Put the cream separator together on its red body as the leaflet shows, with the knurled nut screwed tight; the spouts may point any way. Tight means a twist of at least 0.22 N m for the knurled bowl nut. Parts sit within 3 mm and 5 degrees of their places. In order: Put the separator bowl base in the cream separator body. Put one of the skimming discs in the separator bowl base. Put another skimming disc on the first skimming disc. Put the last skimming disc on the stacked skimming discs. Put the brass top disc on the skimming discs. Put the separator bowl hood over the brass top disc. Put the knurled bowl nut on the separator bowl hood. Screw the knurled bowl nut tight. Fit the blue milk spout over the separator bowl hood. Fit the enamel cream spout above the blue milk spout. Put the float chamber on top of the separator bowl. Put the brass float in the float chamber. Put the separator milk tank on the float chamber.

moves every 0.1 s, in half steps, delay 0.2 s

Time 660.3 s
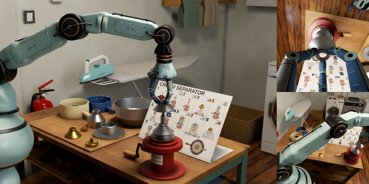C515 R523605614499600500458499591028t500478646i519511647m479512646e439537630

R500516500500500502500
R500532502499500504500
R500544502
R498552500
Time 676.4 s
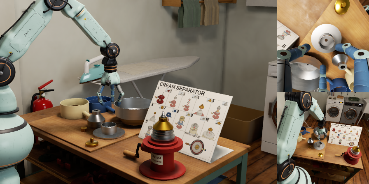C515 R465635705500600499416500553068t500458647i536521646m464521647e410512675

R445530583502486500500
R445530581502486502500
R450530573502486500500
R460532561502488500500
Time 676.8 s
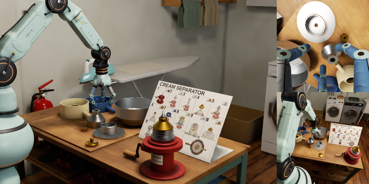C515 R453641723500600500410501544068t500458647i536521646m464521647e407516685

R476530539
R490526515500498500500
R498516502
R500506500
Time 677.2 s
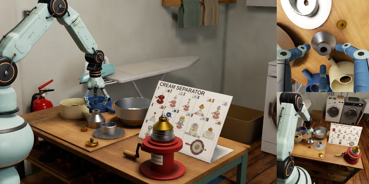C515 R444648737500600500407500536068t500458647i536521646m464521647e405521694

hold
hold
R500516500t500505500i496498500m505497500
R500530498
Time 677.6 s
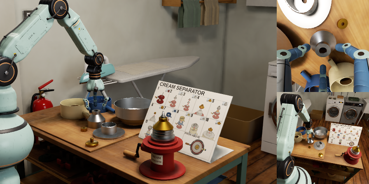C515 R444650737500600500407500536068t500458647i536521646m464521647e405522695

R500530498t500505500i496498500
R500522500t500506500i496498500m505497500
Rt500506500i496498500m505497500
R498504500t500506500i496498500m505497500
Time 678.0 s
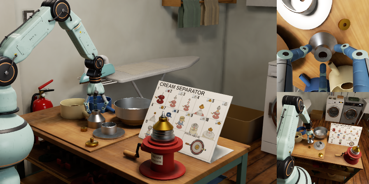C515 R444656737500600500407500536058t500463647i533519647m468519647e407525697

Rt500506500i496498500m505497500
Rt500506500i496498500m505497500
Rt500501500i496498500m505497500
Ri496498500m505497499
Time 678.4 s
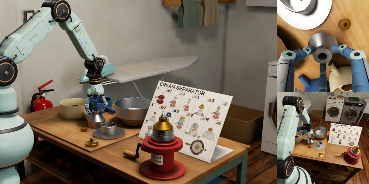C515 R444657737500600500407500536046t500470647i528516646m474515647e407526697

Ri496498500m501499499
Ri496497500
Rt500508498i494496498m508495497
Rt500514495i487493494m516491493
R502496500
R503476496
R505454491i487492494m516490493
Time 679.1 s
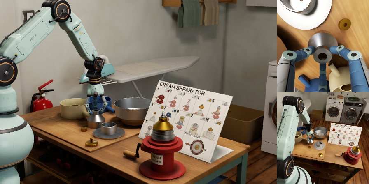C515 R444657737500600500407500536039t500471647i524514646m477513647e407526697

R518436472t500514495i485491493m518489492
R534426450500502500500t500515494i483490492m519488491
R544430434500504500500t500516494i481490491m520487490
R548442426500504502500i481491491
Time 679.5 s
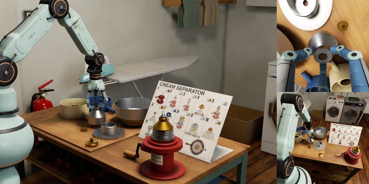C515 R446648734500600500407500536038t500472647i524513646m477514646e406521693

R550450425500504502500
R550450425498504500500
R550448423
R550448423498504500500
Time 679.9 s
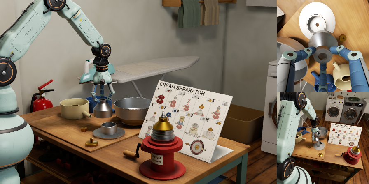C515 R456635719500600501408499539038t500472647i524513646m478514646e406512681

R550448423
R550448423498504500500
R550448423498504498500
R550448425500504498500
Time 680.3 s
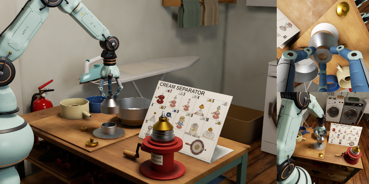C515 R467624702500600500409499541038t500472647i524514646m477514646e406508670

R550448423500504500500
R550448425498504500500
R550450425498504500500
R550450423498504500500
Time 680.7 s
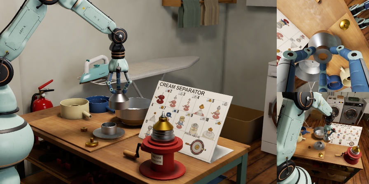C515 R478613684500600501410500544038t500472647i524514646m477513646e407505662

R550452423498504500500
R552454423498504500500
R553458419500504500500
R553464419500504500500
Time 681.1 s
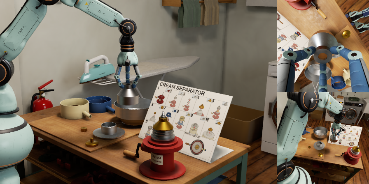C515 R489603667500600500412500547038t500472647i524514646m477514646e410506655

R555468417498504500500
R553476417498504500500
R555482415498504498500
R556488413500504498500i481492491
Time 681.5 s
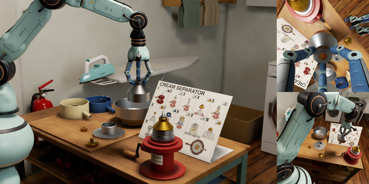C515 R501595649500600500413499550038t500472647i524514646m477514646e417510648

R556494411500506500500
R556498413
R552500423498504498500
R544502434498504498500
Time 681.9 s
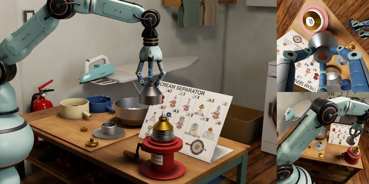C515 R513592630500600501415499553038t500473647i523514646m477513647e427520639

R529504454
R516508474
R506506489
R500500498
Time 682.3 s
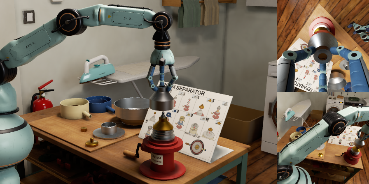C515 R522593616500600500416500554038t500473647i523514646m477513647e437534631

hold
hold
R500514500502502498500
R502534500504502499500
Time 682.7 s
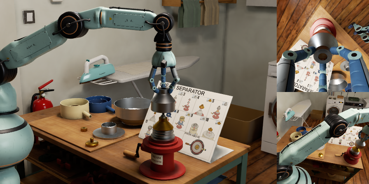C515 R523594614500600500416500554038t500473647i523514646m477513647e438535630

R500554500
R500568500
R500570502
R498566502
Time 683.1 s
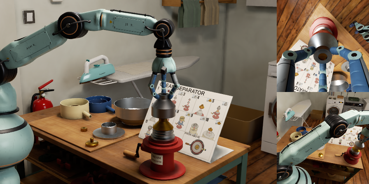C515 R523602614501600502417500555038t500473647i523514646m477513647e438536630

R498552500
R498538500
R500524500
R500516500
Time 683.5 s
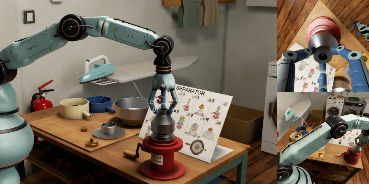C515 R523617614501600502417500555038t500473647i523514646m477513647e439538630

R500508500i482490492m521489490
hold
hold
R500502500t500508497i491495496m511494496
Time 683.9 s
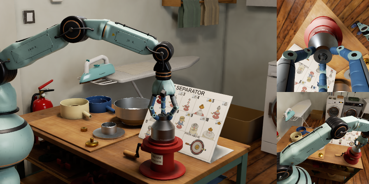C515 R523621614501600502417500555038t500473647i523514646m477513647e440539630

Rt500499500i499500500m500499500
Rt500498500i502501500m498501500
Rt500496500i503502500m496502500
Rt500492500i508505500m491505500
Rt500492500
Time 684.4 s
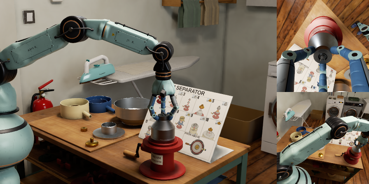C515 R523621614501600502417500555041t500471647i525515646m476514647e440539630

Rt500495500i505502501m495503500
hold
hold
hold
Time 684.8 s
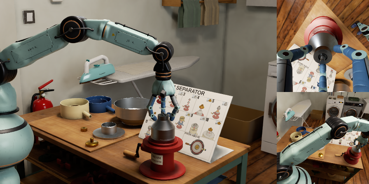C515 R523622614501600502417500555058t500463647i532519647m468519647e440540630

R498486502
R498462502500498500500
R485448516500494500500
R464446539500488500500
R446458561500484500500
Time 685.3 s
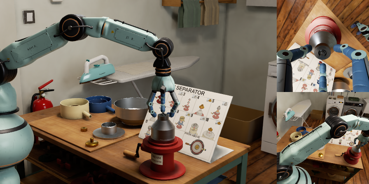C515 R523616615501600502416500554058t500463647i532518647m468519647e439538630

R434480575500480500500
R430500578500478502500
R427510580500476502500
R430518578500476502500
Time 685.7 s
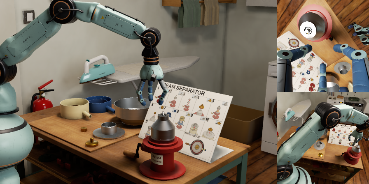C515 R510610629501600502409501543058t500463647i532518647m468519647e429522637

R430524578500476500500
R432532577500478500500
R432538575500480502500
R434544573500480502500
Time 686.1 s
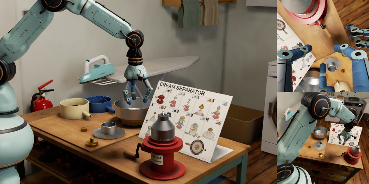C515 R495614646501600501403501526058t500463647i532518647m468519647e419512646

R437548571502478500500
R437550571502478500500
R437550571500480502500
R437550571500480500500
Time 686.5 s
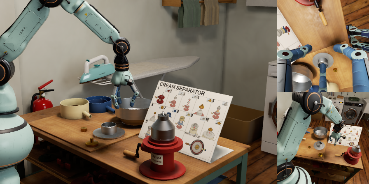C515 R480624662501600501400501510058t500463647i532518647m468519647e413508653

R435552571500480500500
R435552571500480500500
R435550571502480500500
R437550569502480502500
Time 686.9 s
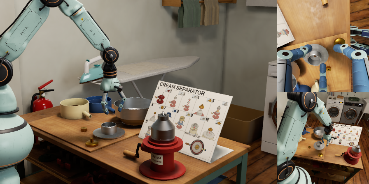C515 R466636678501600500400501494058t500463647i532518647m468519647e411508661

R437550569500480502500
R437550571500480500500
R434552573502480500500
R435552571502480500500
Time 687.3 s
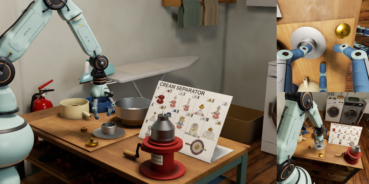C515 R452647694500600500402500479058t500463647i532518647m468519647e410511672

R435550569502480500500
R439550568502480500500
R444548562500482500500
R459540546500486500500
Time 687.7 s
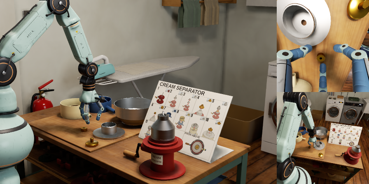C515 R438659709500600500407500464058t500463647i532518647m468519647e409517684

R474532526502492500500
R488522512
hold
hold
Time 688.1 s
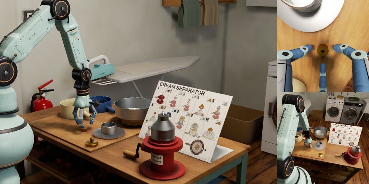C515 R430667718500600500410500456058t500463647i532518647m468519647e407523694

hold
hold
R502514500t500505500i495497500m505497500
R502526498
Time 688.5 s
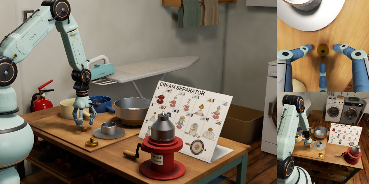C515 R430667718500600500410500456058t500463647i532518647m468519647e408524695

R500526498t500505500i495497500m505497500
R500518500t500505500i495497500m505497500
R500510500t500505500i495497500m505497500
Rt500505500i495497500m505497500
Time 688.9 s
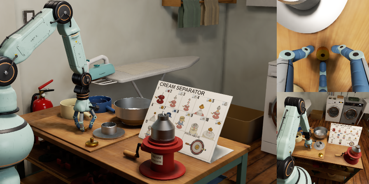C515 R430672718500600500410500456047t500468647i527515647m473516647e410527697

Rt500505500i495497500m505497500
Rt500505500i495497500m505497500
Rt500505500i495497500m505497500
Rt500505500i494497499m501499499
